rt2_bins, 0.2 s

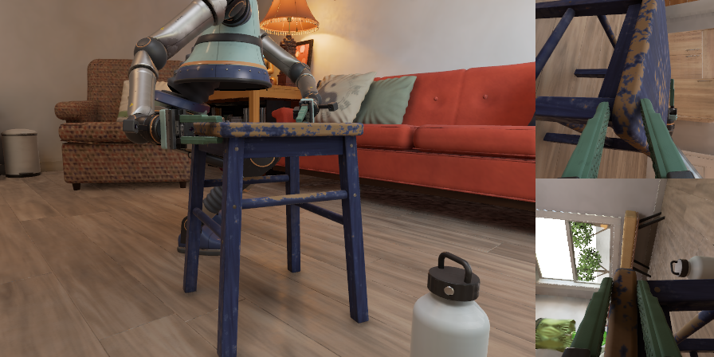R 114 -684 451, 87 -49 1, 1 0 -100, 28. L 278 -302 451, -18 -91 -37, -8 -36 93, 35. Camera 273 -1386 469, -8 98 -16, 100 8 1

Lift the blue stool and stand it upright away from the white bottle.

0 128 126 121 130 133 126 254 130 129 123 127 127 129 255
